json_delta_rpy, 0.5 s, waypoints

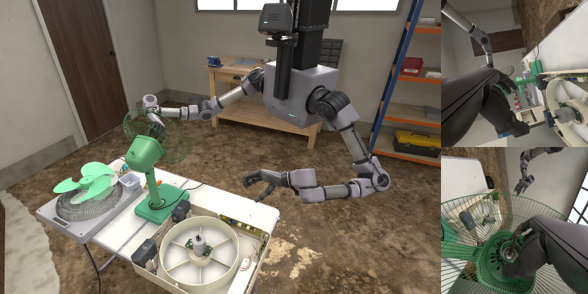R 633 -317 392, 66 40 -64, -46 88 9, 36, tips 15 11 124, 24 81 126, 5 44 63, -12 43 56, -28 39 51. L 406 176 303, 86 -18 -47, 17 98 -7, 75, tips 15 -2 124, 25 -92 125, 5 -92 125, -15 -92 121, -37 -91 108. Base. Camera 930 771 1021, -45 -71 -53, -83 55 -3

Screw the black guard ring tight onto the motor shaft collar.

{"right": {"position": {"x": 4.1, "y": -4.5, "z": -0.5}, "rotation": {"roll": 42.7, "pitch": 29.5, "yaw": -5.6}, "grip": 0.21, "thumb": {"thumb_x": 1.1, "thumb_y": 17.0, "thumb_z": -2.0}, "index": {"index_x": -1.9, "index_y": -18.4, "index_z": -2.7}, "middle": {"middle_x": 0.0, "middle_y": 0.0, "middle_z": -0.1}, "ring": {"ring_x": 0.2, "ring_y": -0.9, "ring_z": 0.4}, "little": {"little_x": 0.2, "little_y": 0.1, "little_z": -0.1}}, "left": {"position": {"x": 0.8, "y": 0.3, "z": 0.5}, "rotation": {"roll": 0.2, "pitch": -0.5, "yaw": -0.4}, "thumb": {"thumb_x": 0.1, "thumb_y": 0.7, "thumb_z": 0.1}, "index": {"index_x": 0.0, "index_y": 0.1, "index_z": -0.1}, "middle": {"middle_x": 0.0, "middle_y": -0.2, "middle_z": 0.0}, "ring": {"ring_x": 0.2, "ring_y": -0.1, "ring_z": 0.0}, "little": {"little_x": -0.4, "little_y": -0.7, "little_z": -0.6}}, "base": {"forward": 0.0, "left": -0.1, "turn_left": 0.0}}
